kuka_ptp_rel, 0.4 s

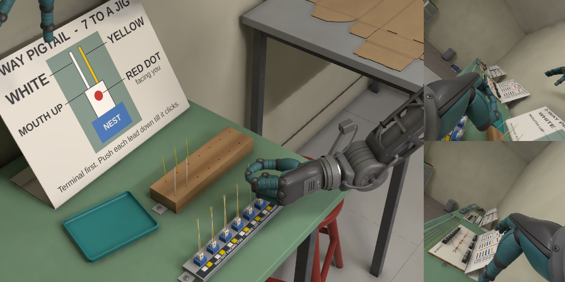R joints 8 7 -26 129 -8 -75 19, 517 -79 404, 41 7 -91, 90 15 41, 96, tips 15 -12 123, 21 106 124, 4 106 125, -13 107 122. L joints -42 25 -20 91 11 47 79, 245 160 131, 50 -86 -7, -86 -49 -11, 0, tips 17 -40 106, 20 -50 108, 7 -45 64, -10 -43 57. Torso joints 544. Base. Camera 830 818 941, -47 -61 -64, -79 62 -1

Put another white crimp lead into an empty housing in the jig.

L: PTP_REL {A1 1.10, A2 -0.22, A3 -0.27, A4 -1.06, A5 -0.06, A6 0.01, A7 0.26}
